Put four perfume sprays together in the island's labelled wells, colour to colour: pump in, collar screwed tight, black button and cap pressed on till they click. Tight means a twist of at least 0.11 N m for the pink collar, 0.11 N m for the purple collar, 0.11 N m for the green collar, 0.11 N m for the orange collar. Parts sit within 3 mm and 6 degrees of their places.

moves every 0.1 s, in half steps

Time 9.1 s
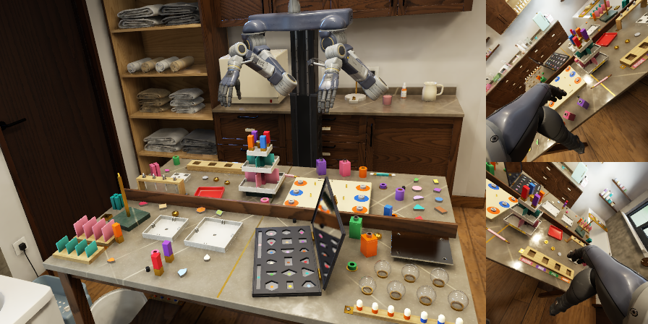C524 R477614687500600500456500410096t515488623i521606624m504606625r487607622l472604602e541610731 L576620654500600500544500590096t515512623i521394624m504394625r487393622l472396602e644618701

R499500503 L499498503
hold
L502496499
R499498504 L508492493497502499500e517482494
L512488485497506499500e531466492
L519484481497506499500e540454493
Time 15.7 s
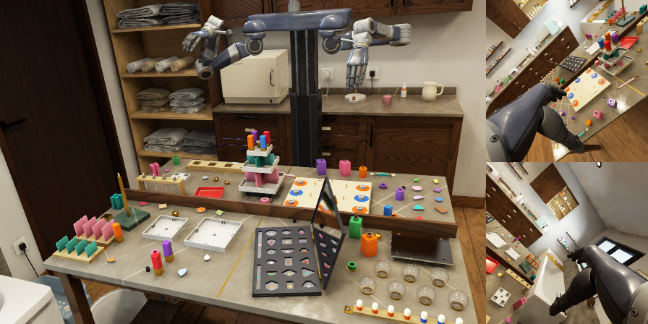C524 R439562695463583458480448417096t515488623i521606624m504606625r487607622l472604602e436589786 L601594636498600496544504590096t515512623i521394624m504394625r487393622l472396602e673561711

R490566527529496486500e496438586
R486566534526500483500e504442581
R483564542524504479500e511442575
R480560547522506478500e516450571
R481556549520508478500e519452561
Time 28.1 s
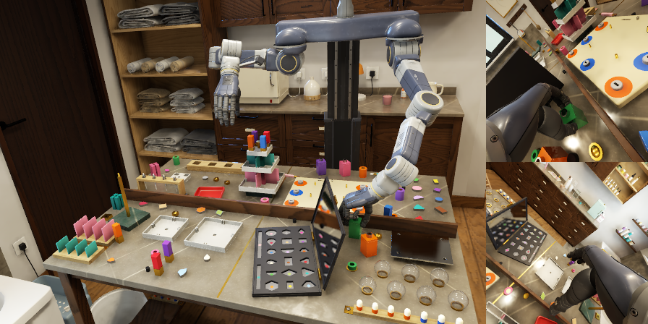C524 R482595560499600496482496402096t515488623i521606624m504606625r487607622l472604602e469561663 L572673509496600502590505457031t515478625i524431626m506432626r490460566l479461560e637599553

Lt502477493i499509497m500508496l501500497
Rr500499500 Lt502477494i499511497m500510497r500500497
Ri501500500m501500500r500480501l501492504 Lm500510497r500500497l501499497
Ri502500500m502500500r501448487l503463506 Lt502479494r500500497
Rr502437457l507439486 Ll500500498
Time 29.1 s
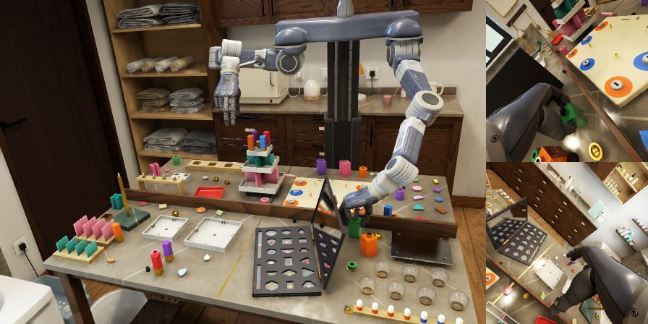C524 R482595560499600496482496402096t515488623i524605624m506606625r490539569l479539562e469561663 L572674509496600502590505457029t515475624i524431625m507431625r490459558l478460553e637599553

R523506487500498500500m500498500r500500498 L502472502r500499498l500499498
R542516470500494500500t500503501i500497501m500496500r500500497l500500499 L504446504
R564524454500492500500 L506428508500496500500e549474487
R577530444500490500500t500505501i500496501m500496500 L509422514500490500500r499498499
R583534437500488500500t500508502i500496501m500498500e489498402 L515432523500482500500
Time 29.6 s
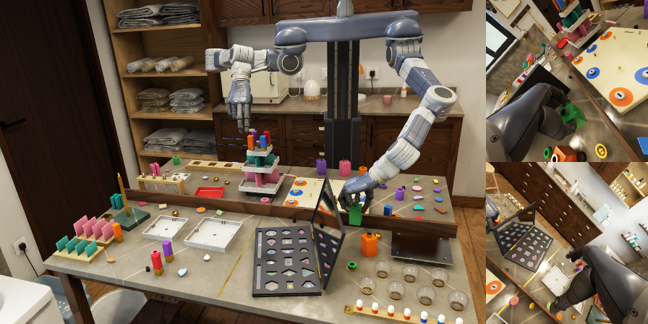C524 R494600551500600496488496401096t515491624i524602625m506602625r490540566l479539560e465561650 L573659510496600501592504460029t515475624i524431625m507431625r490458556l478459551e648595551

R585534437498490500500t500520503i499491502m500492501r500500498l500501498e494498400 L518446533500474500500
R583532439498490500500t500503500i500498500m500498500r500501500l500501500e502502398 L520456541502468500500
R583534439500488500500t500516501i500492501m500491500r500501498l500500498e510508393 L523462545502466500500
R583534437500488500500t500493498i500502499m501498500r500500501l500499501 L523468547500464500500
R585534437498490500500t500497499i500499499m501496500 L521470549500464502500
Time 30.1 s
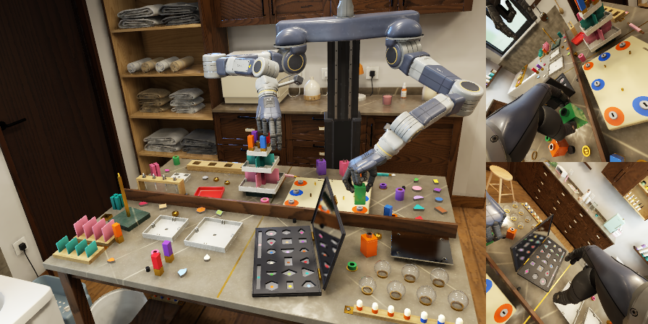C524 R517610533500600496498496400072t515507626i524593627m506594626r490540565l479539558e467562622 L578648520496600500599504489029t515475624i524431625m507431625r490457556l478458551e670593556

R583534437498490500500t500494498e532518400 L523472549502462502500e561484525
R583534437498488500500t500500499i500498499m500496499e539516404 L523472549502462500500
R583534439498488500500t500502500i500496500m500497500e545516409 L523470549502462500500
R583534439498490500500t500504500i500496500m500495500 L523470551502462500500
R581534437498490500500t500504500i500495500 L523470549500462500500
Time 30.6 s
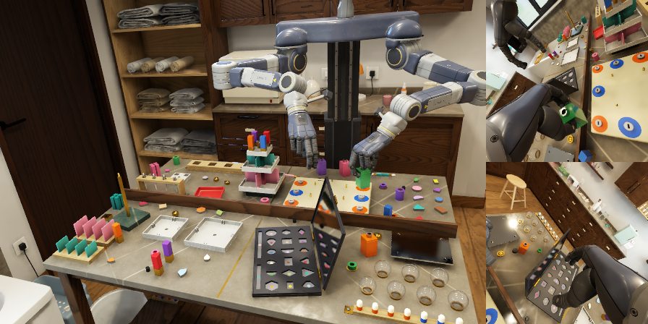C524 R540620515500600496509496400073t515503625i523591626m507590625r490540566l478539559e478567597 L584640533496600499597504524029t515475624i524431625m507431625r490457556l478458551e686588562

R581534437500488500500t500512500i500494500m500494499r500500498l501501499 L521472547500462500500
R581534437500488500500t501530497i499485500m499485498r500500497l501501498e568518430 L521474549502462500500
R581534437498490500500t500503500i500495500m500496500r500501500l500500501e576516434 L521472547502464500500
R581534437498490500500t500504499i500495500m500496500r500500501l500500501e577522444 L521474545502464500500
R579536439498490500500t499489501i501501500m500503501e581524449 L518478539500468500500
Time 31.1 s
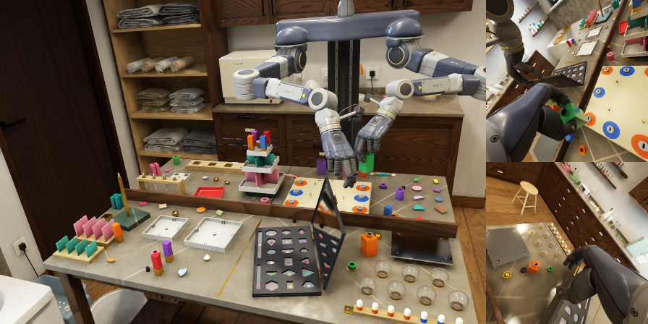C524 R562630497501600496519496402048t515517624i523581626m506580625r490540565l479539559e498573578 L590633545496600498583504556029t515475624i524431625m507431625r490457556l478458551e692587568

R569540446498490500500t500495500e580526457 L509484524500480500500
R556546455498492498500t500496500m500500501e570530470
R538560468498494498500t500499500e557534481 L498500504
R523570481m500499500
R510578491
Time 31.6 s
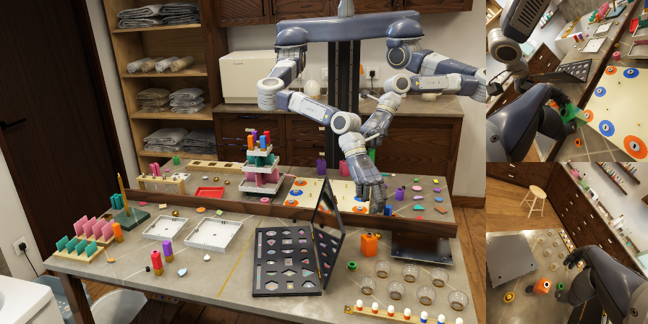C524 R576645485501600496526496403052t515513624i524580626m506580626r490540566l479539559e515581570 L592631548496600498577504563029t515475624i524431625m507431625r490457556l478458551e692588568

R500582500 Lt503479494m499511496
R496576504
R496560502e520526503 L498498502
R498532502
hold
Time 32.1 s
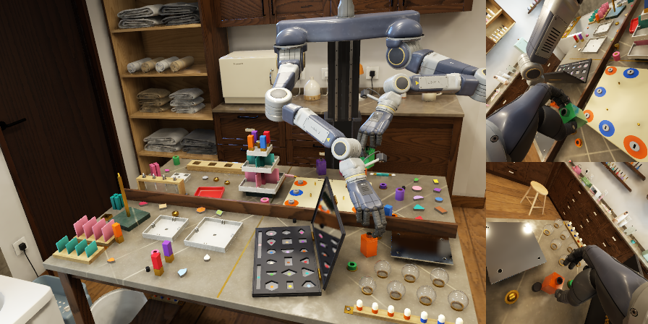C524 R577663485501600496526496403052t515513625i524580626m506580625r490540566l479539559e521590571 L591631548496600498577504563029t516475624i524431625m506432625r490457556l478458551e692588568

hold
R498498504
hold
hold
L496500504
hold
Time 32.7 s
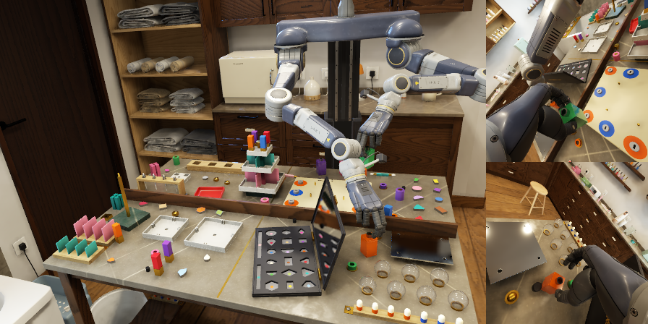C524 R576663485501600496526495403052t515513625i524580626m506580625r490540566l479539559e520590571 L591631548496600498577504563029t516475624i524431625m506432625r490457556l478458551e692588568

R498496504 L496500504
hold
L498498502
hold
R498504502500498500500
R498520504
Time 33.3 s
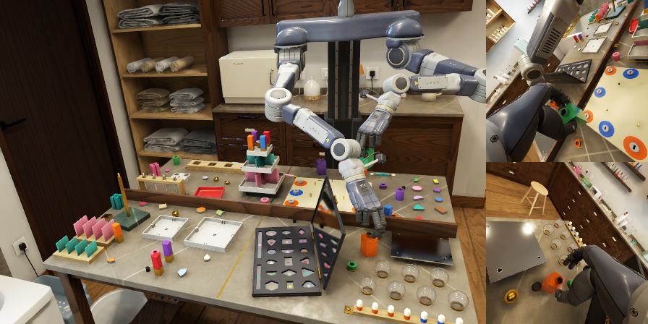C524 R576664485501600496526496404052t515513625i524580626m506580625r490540566l479539559e520590571 L591631548496600498577504563029t516475624i524431625m506432625r490457556l478458551e692588568

R498534504t500505500i500495500m500495500
R496538504
R498530504t500505500i500495500m500495500
R500516504500498500500t500504500i500494500m500495500
Rt500504500i500494500m500495500
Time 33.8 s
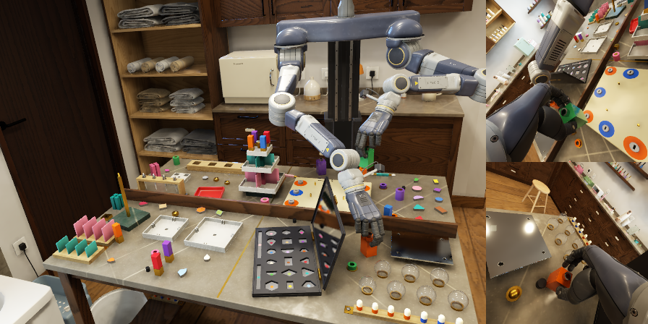C524 R576671485501600496527496404039t515519625i524573626m506573625r490540566l479539559e523595572 L591631548496600498577504563029t516475624i524431625m506432625r490457556l478458551e692588568

Rt500504500i500494500m500495500 Lt501479494i498512497m500510496
Rt500505500i500494500m500495500
Rt500505500i500494500m500495500
Rt500500499i500499500m500495500
Rt500507499i499496499m500498499
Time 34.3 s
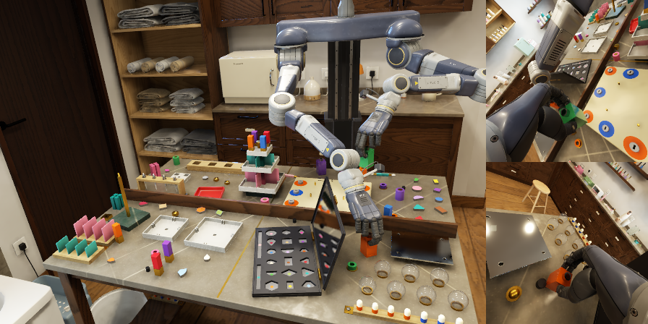C524 R576671485501600496527496404032t515521625i524568626m506567626r490540566l479539559e523594572 L591631548496600498578504563029t516475624i523431625m507432625r490457556l478458551e692588568

Rt501516497i499493498m500495498r500500498l500500498
R498490504t502524494i499489497m500492496r500500497
R498468504l501500497
R498440502t502523493i498487496m499489496r500500497
R498416502r500500497l501501498e475456491
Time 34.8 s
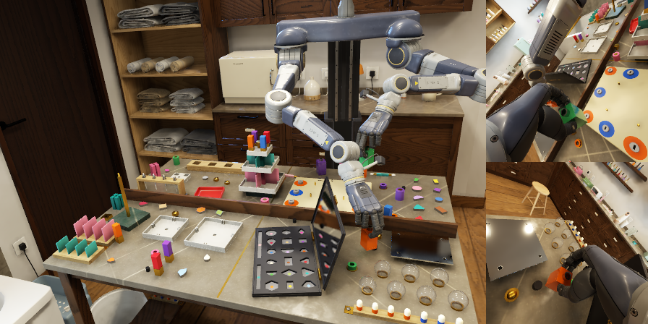C524 R576665485501600496527496404029t515524624i524567626m507568625r490540563l479539557e520592572 L591631548496600498577504563029t516475624i523431625m507432625r490457556l478458551e692588568

R500402504l501500498e473446491
R500396504r500500497l500500498e478450493
R500394504e482452495
R500394502r500501497l500500498e486448495
R498396502e492452494
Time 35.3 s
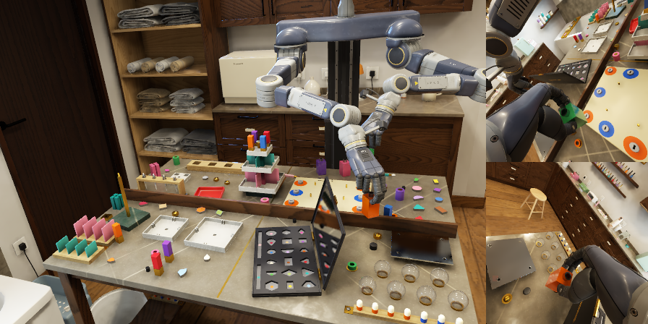C524 R576637485501600496527495404028t515524624i523567626m506567625r490540559l479540554e514577570 L591631548496600498577504563029t516475624i523431625m507432625r490457556l478458551e692588568

R496400506e490454499
R487408511r499501498l500501498e486456501
R471426518e474466507
R455446527e457478518
R434470538r500502499l500501499e440488529
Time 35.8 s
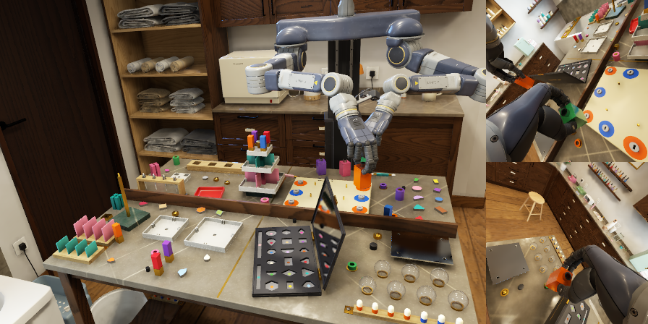C524 R569615490501600496527496404028t515524624i523567626m506567625r490541556l478541551e506567572 L591631548496600498577504563029t516475624i523431625m507432625r490457556l478458551e692588568

R418486547e424494544
R411494551
R411498553
R411498553 Lt500479494i499511497
R411500553e438506566
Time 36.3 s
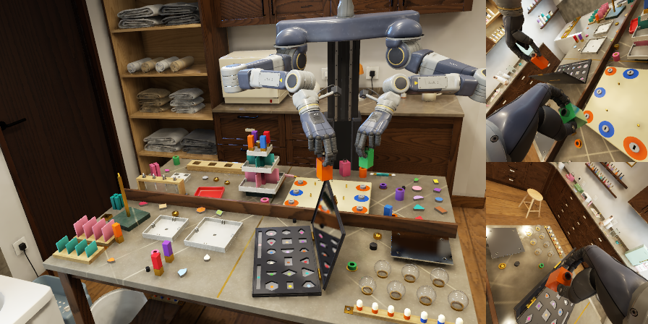C524 R547614502501600495527495404028t515524624i523567626m506567625r490543556l478541551e485568588 L591631548496600498578504563029t516475624i523431625m507432625r490457556l478458551e692588568

R411500553e442504571
R417504549e450508571
R430516542e465516556
R448534531e476522543
R467552520
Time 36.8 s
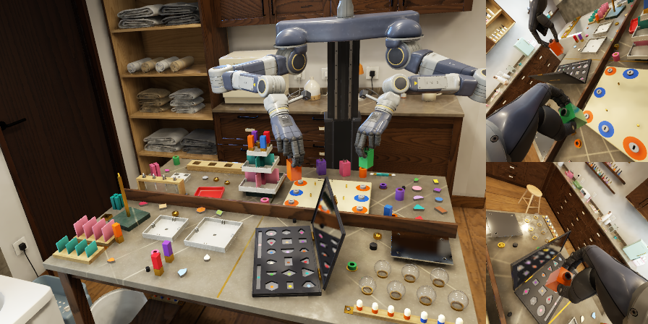C524 R526618513501600496527496404028t515524624i523567626m506567625r490543556l478541551e473571605 L591631548496600498577504563029t515475624i524432625m507431625r490457556l478458551e692588568

R485562511
R496562504
R500546502
R502524504
hold
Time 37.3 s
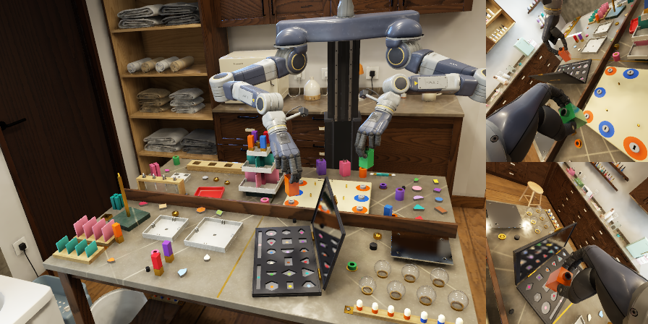C524 R524631514501600496527496404028t515524624i523567626m506567625r490543556l478541551e473579608 L591631548496600498578504563029t515475624i524432625m507431625r490457556l478458551e692588568

Lt502479494
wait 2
R502498500
hold
R502498500
hold
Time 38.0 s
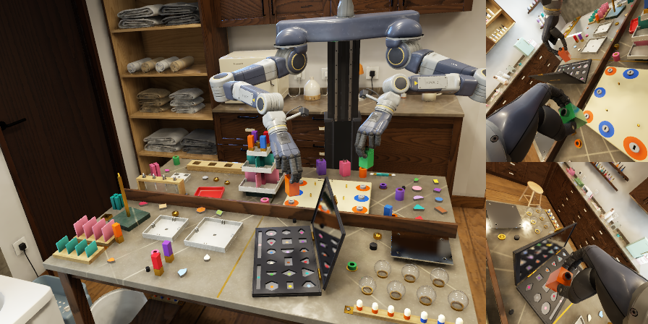C524 R524631514501600496527496404028t515524624i523567626m506567625r490543556l478541551e473579607 L591631548496600498578504563029t515475624i524432625m507431625r490457556l478458551e692588568

hold
hold
Lt503479494m499510497 B498498500
B495493500
B491487500
B486481500
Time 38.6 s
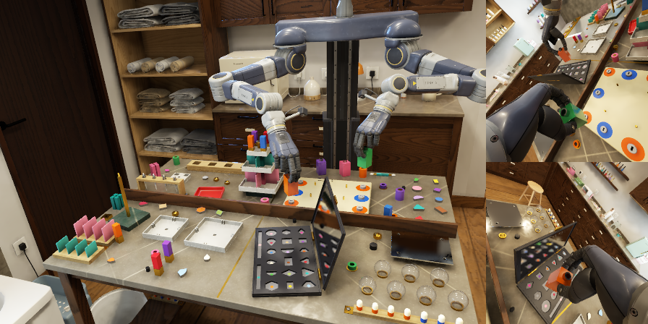C524 R523631516501600496527496404028t515524624i523567626m506567625r490543556l478541551e471579610 L589631550496600498577504563029t515475624i524431625m506432625r490457556l478458551e689588570

B481476500
B477471501
B474466501
B471461501
B468457500
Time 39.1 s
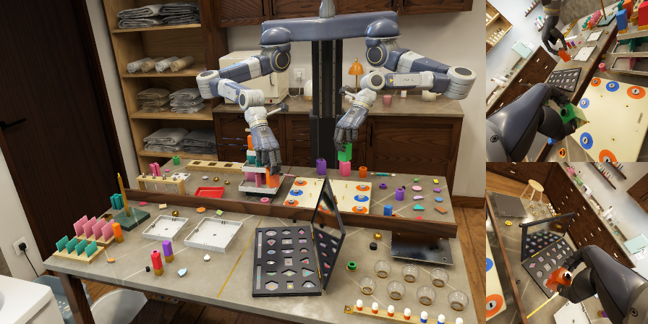C524 R508631532501600496527496404028t515524624i523567626m506567625r490543556l478541551e457579625 L575631566496600498577504563029t516475624i524431625m506432625r490457556l478458551e675588586

B465454500
R498498504 B463451501
B461448501
B459446501
B457444501
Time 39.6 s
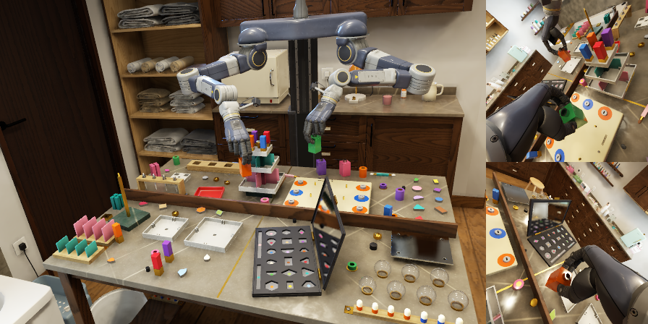C524 R485631557501600496528496404028t515524624i523567626m506567625r490543556l478541551e433579650 L551631591496600498577504563029t516475624i524431625m506432625r490457556l478458551e652588612

B457443501
B457443500
B457444500
B457444501
R502498502 B459445501
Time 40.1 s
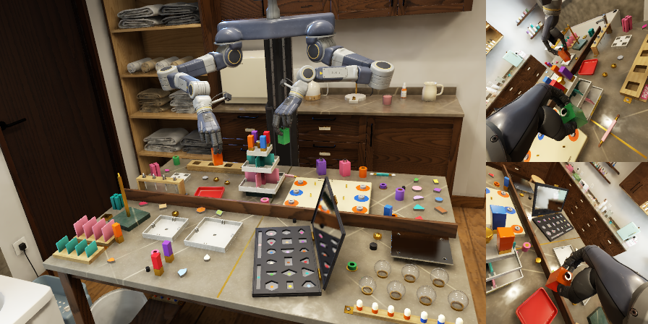C524 R461631583501600496528496404028t515524624i523567626m506567625r490543556l478541551e407579679 L527631618496600498577504564029t516475624i524431625m506432625r490457556l478458551e626588641

B461448501
B462451501
B464453501
B467456500
B471461500
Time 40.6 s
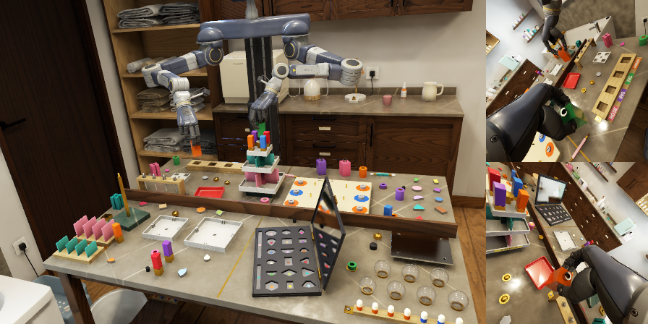C524 R436631611501600496528496404028t515524624i523567626m506567625r490543556l478541551e384579703 L502631645497600497577504564029t516475624i524431625m506432625r490457556l478458551e603588666

B474466500
B477470501
Rt501523494 B481475501
B485481500
B490486500
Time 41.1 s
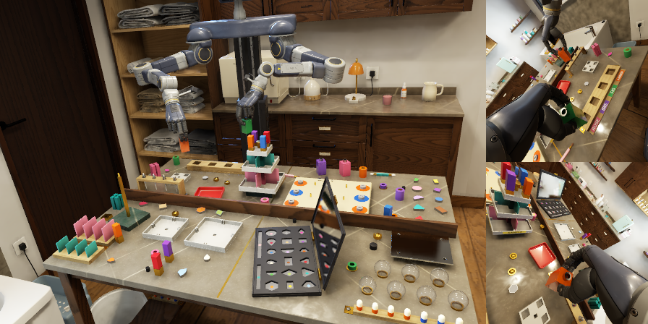C524 R424631624501600496528496404028t515524624i523567625m506567625r490543556l478541551e371579717 L490631659497600497577504564029t516475624i524431625m506432625r490457556l478458551e590588681

B494492500
hold
hold
hold
hold
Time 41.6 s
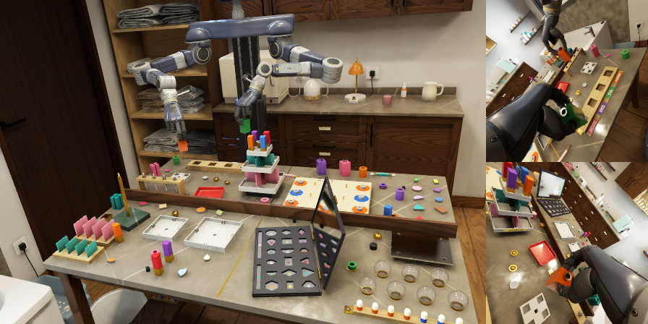C524 R422631626501600496528496404028t514523624i523567625m506567625r490543556l478541551e370579719 L488631661496600498577504564029t516475624i524431625m506432625r490457556l478458551e589588682

hold
hold
hold
hold
hold
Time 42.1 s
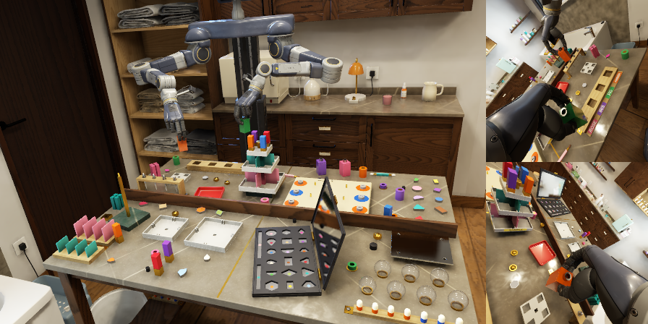C524 R422631627501600496528496404028t514523624i523567625m506567625r490543556l478541551e370579719 L488631661496600497577504564029t516475624i524431625m506432625r490457556l478458551e589588682

Lt501480495
R500498498500498500500 L494500502500498500500
R497498484500492500500 L472508501500490500500
R495498468500484500500 L448518500498482500500
R490500454500478500500 L424526497498474500500
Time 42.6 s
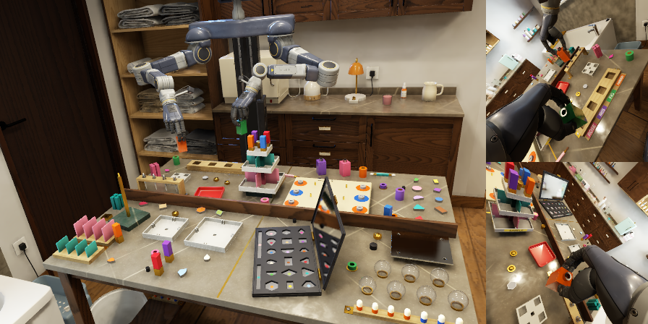C524 R421631623501600496534496406028t514523624i523567625m506567625r490543556l478541551e371579717 L482633661496600497572505569029t515476625i524432625m506432625r490457556l478458551e581592678

R490500448500474500500 L408532496498468500500e380540449
R492500454498478500500 L402534496498466500500e368534458
R495498468498484500500t503523494i499488497 L402534498498466500500e367530472
R497496488498490500500 L406536500498466500500e371526486
R500496500 L416540502498470502500e386522499
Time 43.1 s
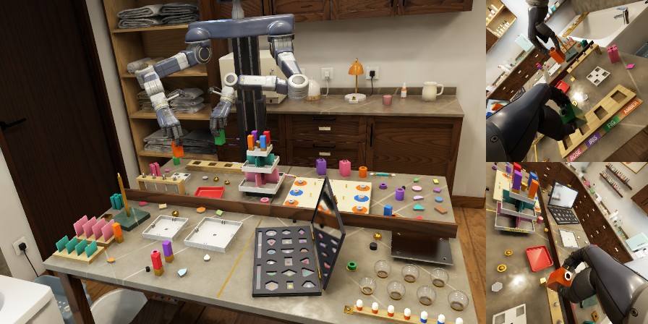C524 R419631612502600497550496414028t514523624i524567626m506567625r490543556l478541551e376582709 L456643659498600496547505588029t515476625i524432625m506432625r490457556l478458551e546601668

L438552501498478502500e418522510
L462560500498486500500e451522514
L484560499e479522515
L498550500498498502500e497518512
L504526502
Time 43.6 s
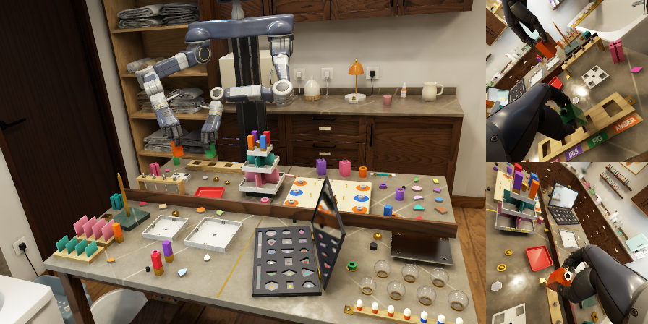C524 R419631612502600496550495414028t514523624i524567626m506567625r490543556l478541551e377582709 L446658659499600494536506593029t515476625i524432625m506432625r490457556l478458551e534607672

hold
hold
hold
hold
hold
L504498502
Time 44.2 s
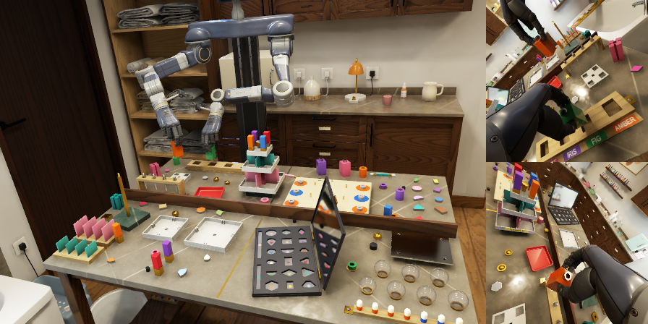C524 R419631612502600496550495414028t514523624i524567626m506567625r490543556l478541551e376582709 L446659659498600494536506593029t515476625i524432625m506432625r490457556l478458551e534607672

L506498502
hold
hold
L502512502
L502524502498502500500
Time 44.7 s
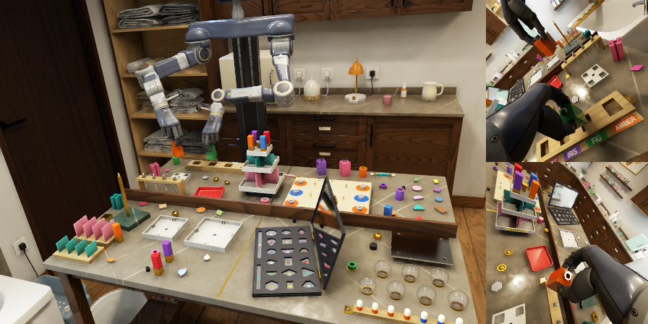C524 R419631612502600496550495414028t514523624i524567626m506567625r490543556l478541551e376582709 L446660659498600494536506593029t515476625i524432625m506432625r490457556l478458551e535608672

L502530504
L502530502498502500500
L502526502
Rt504523494 L504520502
L502510502
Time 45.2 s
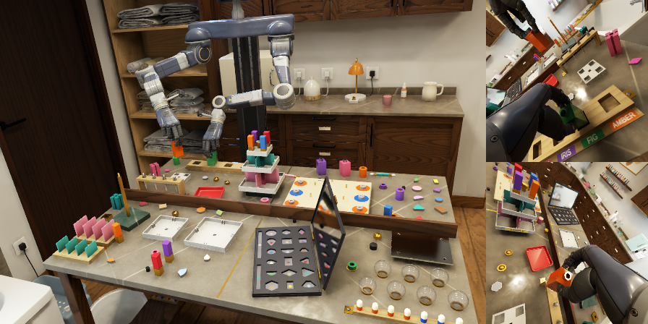C524 R419631612502600496550495414028t515523624i524567626m506567625r490543556l478541551e377582709 L446667659498600492538508592029t515476625i524432625m506432625r490457556l478458551e535611674

hold
hold
L504490500t502478494m500508497e498490492
L504472502
Rt501523493m500491497 L502460500
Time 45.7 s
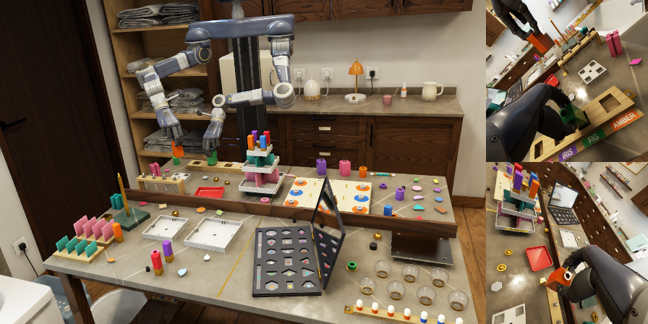C524 R419632612502600496550495414028t516523625i524567626m506567625r490543556l478541551e377582709 L446665659498600493537508592029t515476625i524432625m506432625r490457556l478458551e535609673

L502460502
L502472504
hold
hold
hold
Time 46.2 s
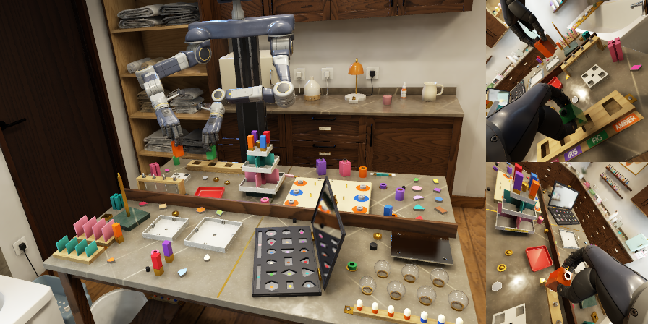C524 R419631612502600496550495414028t515524624i524567626m506567625r490543556l478541551e376582709 L446659659498600493537508592029t515476625i524432625m506432625r490457556l478458551e535608672

hold
hold
L502512502502500500500
L502524502
L500530502504498500500
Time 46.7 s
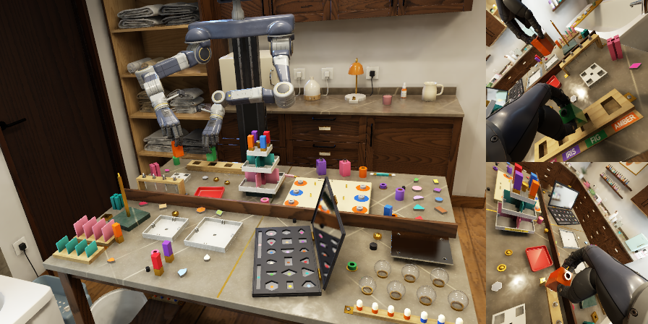C524 R419631612502600496550495414028t515524624i524567626m506567625r490543556l478541551e376582709 L446662659498600494537506592029t515476625i524432625m506432625r490457556l478458551e535609673

L500530500e496504504
L502524502
L502518502500500500500
hold
hold
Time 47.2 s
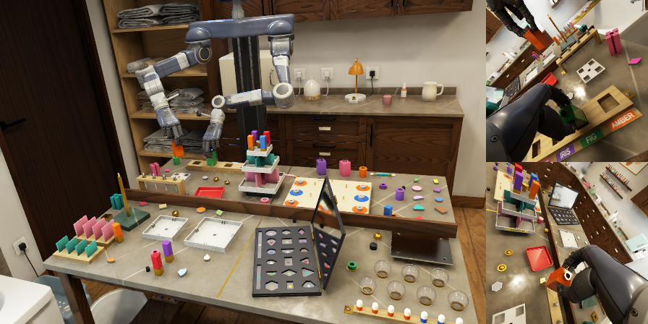C524 R419631613502600496550495414028t515524624i524567626m506567625r490543556l478541551e377582709 L446667659498600495537505593029t515476625i523433625m506433624r490457556l478458551e534610674

hold
L504490500
L504472502
L502460500
L502460502
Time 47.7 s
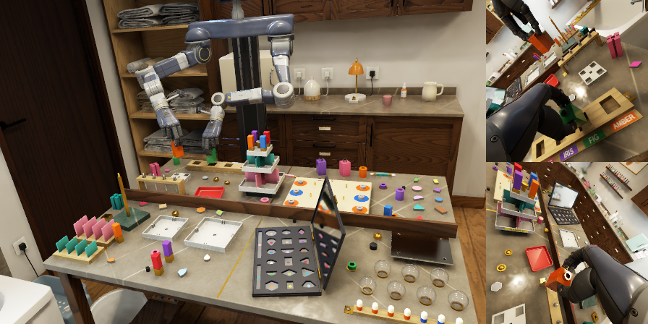C524 R419632612502600496550495414028t515524624i524567626m506567625r490543556l478541551e377582709 L446662659499600495537505593029t515476625i524432625m506432624r490457556l478458551e535609673

L502474504
hold
hold
hold
hold
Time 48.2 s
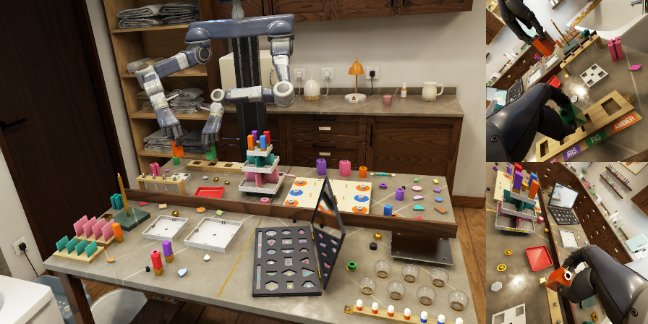C524 R419631612502600496550495414028t515524624i524567626m506567625r490543556l478541551e377582709 L446659659499600495537505593029t515476625i524432625m506432624r490457556l478458551e535608672

L502514502504498502500e502500500
L502528502508498502500e504506504
L504530502506498502500e504510506
L502522502504500502500
L502520502
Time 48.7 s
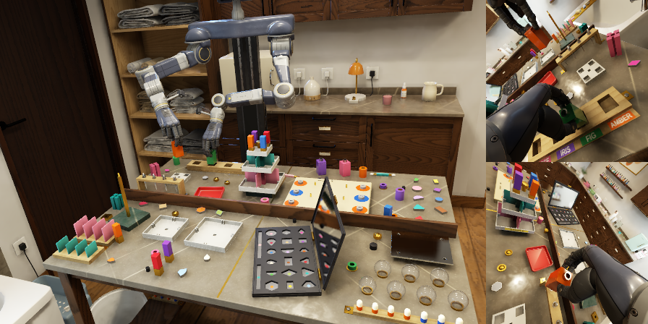C524 R419631612502600496550495414028t515524624i524567626m506567625r490543556l478541551e376582709 L446666659498600500536501593029t515476625i524432625m506432624r490457556l478458551e535609673

L502518502
L504510502
hold
hold
hold
L502508502
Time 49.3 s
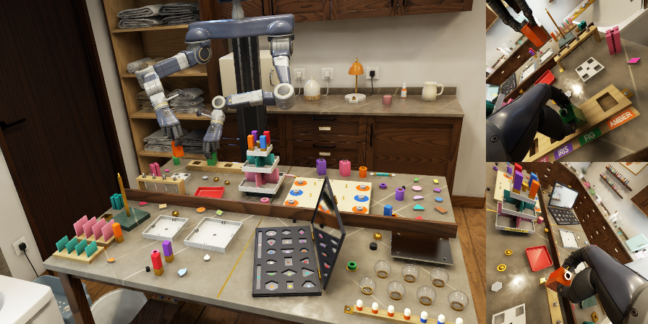C524 R419631612502600496550495414028t515524624i524567626m506567625r490543556l478541551e376582709 L446668659498600500536501593029t515476625i524432625m506432624r490457556l478458551e535611674

L502518502
L502520502
L502514502
L502506502t503478493m499508498
hold
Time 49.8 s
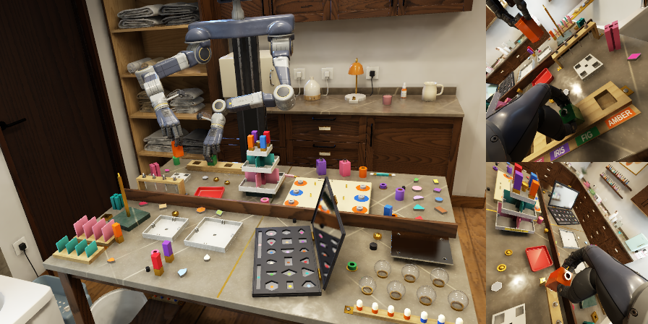C524 R419631612502600496550495414028t515524624i524567626m506567625r490543556l478541551e376582709 L446672659498600500536501593029t515476625i524432625m506432624r490457556l478458551e535612675

L502500502
hold
Lt502484496i499508498m500506498
L502500502500498500500t501494499i500503499m500502499
Lt500501500i500499500m500499500
